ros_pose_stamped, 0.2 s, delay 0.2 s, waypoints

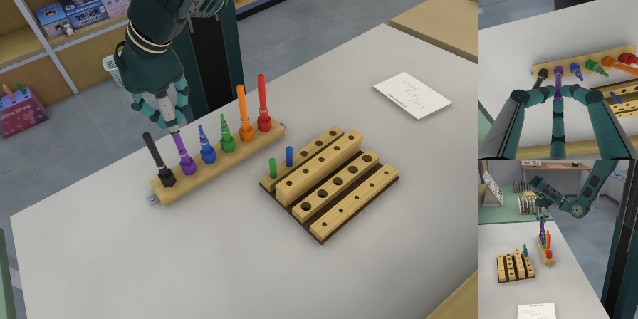R 316 -300 170, 0 -1 -100, 70 71 -1, 11, tips 0 -14 152, 11 7 152, -12 7 152. Camera 746 -411 546, -56 31 -77, 59 80 -11
pose: {position: {x: 0.3155, y: -0.2999, z: 0.1702}, orientation: {x: 0.378, y: 0.926, z: -0.005, w: 0.002}}
gripper: {position: 0.0110}
thumb: {thumb_x: 0.0000, thumb_y: -0.0140, thumb_z: 0.1522}
index: {index_x: 0.0113, index_y: 0.0065, index_z: 0.1523}
middle: {middle_x: -0.0125, middle_y: 0.0072, middle_z: 0.1520}

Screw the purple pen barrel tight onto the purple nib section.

pose: {position: {x: 0.3154, y: -0.2998, z: 0.1699}, orientation: {x: 0.379, y: 0.925, z: -0.002, w: 0.000}}
gripper: {position: 0.0173}
thumb: {thumb_x: 0.0000, thumb_y: -0.0173, thumb_z: 0.1522}
index: {index_x: 0.0147, index_y: 0.0086, index_z: 0.1523}
middle: {middle_x: -0.0157, middle_y: 0.0091, middle_z: 0.1522}
